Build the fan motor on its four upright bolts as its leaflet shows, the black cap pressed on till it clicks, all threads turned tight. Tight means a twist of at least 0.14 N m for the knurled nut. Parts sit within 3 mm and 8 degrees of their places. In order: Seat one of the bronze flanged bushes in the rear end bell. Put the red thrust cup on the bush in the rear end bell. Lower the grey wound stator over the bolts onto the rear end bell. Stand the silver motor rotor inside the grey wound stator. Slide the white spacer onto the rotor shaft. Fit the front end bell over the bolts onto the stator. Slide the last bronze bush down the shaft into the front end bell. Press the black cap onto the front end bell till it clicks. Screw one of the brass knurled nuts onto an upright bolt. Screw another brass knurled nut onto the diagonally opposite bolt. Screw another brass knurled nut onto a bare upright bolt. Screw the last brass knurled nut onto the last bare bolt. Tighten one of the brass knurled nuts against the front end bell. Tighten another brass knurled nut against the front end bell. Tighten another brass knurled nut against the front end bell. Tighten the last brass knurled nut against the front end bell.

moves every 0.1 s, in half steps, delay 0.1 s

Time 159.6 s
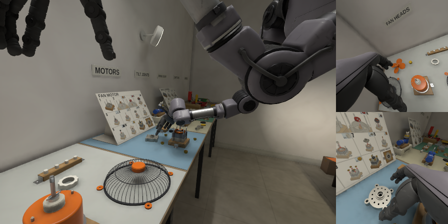C512 R487576477453588501504500600086t515496624i525597626m505597625r489540566l473537559e588521434 L463492308500600500600500505096t515512623i526395624m505394625r484394622l460398603e545496325

R467532500
R475536501t500501500i500499500m500498500
R480534501i500501500m500499500
R483528501t501510501i500496501m500495500r500500499l500500499
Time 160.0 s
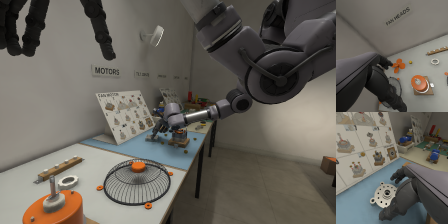C512 R481583477453588502504500600085t515496624i525596626m505596625r489540566l473537559e580521431 L463492308500600500600500505096t515512623i526395624m505394625r484394622l460398603e545496325

R490516499t500501500i500499500m500499500r500500501l500500501
Rt500501500m500499500r500500501
Rt500512500i500494500m500493499r500500499l500500499
Rt501521500i499490501m500489499r500500497l500500497
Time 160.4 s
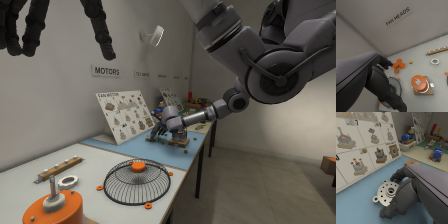C512 R479586477453588502504500600080t515500625i525595626m505594625r489540566l473537560e576520430 L463492308500600500600500505096t515512623i526395624m505394625r484394622l460398603e545496325

Rt501531498i499485501m500485499
Rt502532495i499485500m500482498r500500497l500500497
Rr500500497
Rt503532494i499483499m500480497l500500498
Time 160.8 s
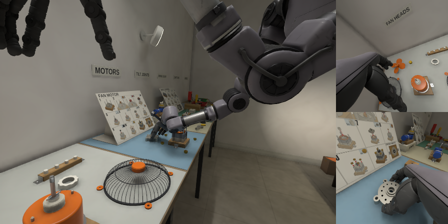C512 R479586477453588502504500600065t515510625i524589626m505590625r489540563l473537556e576520430 L463492308500600500600500505096t515512623i526395624m505394625r484394622l460398603e545496325

Rr500500497l500500498
Rl500501498
Rt503533494r500501497l500501498
hold
R500498500i499485499r500501498l500501498
R501482501
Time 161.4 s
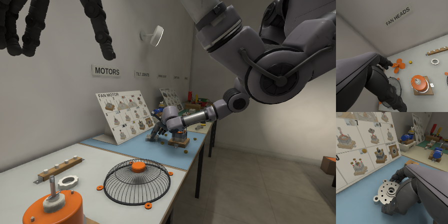C512 R479586477453588502504500600064t515509625i524588626m505589625r488541558l473538553e576520430 L463492308500600500600500505096t515512623i526395624m505394625r484394622l460398603e545496325

R506462500500502500500r500501498l500501499
R521442495500506500500
R542432489500510500500
R556424485500512500500
